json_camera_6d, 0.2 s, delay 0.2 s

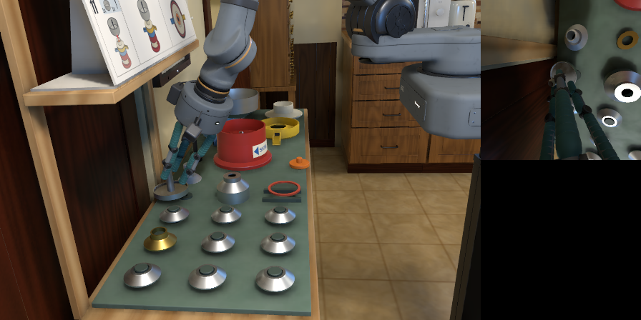R -137 26 922, -40 75 52, 74 -6 66, 30. Camera 434, -6 -92 -38
{"arm": {"position": [-0.137, 0.026, 0.922], "rotation": [-0.531, -0.654, 0.538, 0.745, -0.058, 0.665], "gripper": 0.030}}

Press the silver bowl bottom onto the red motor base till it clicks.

{"arm": {"position": [-0.145, 0.039, 0.931], "rotation": [-0.531, -0.655, 0.538, 0.743, -0.054, 0.667], "gripper": 0.030}}
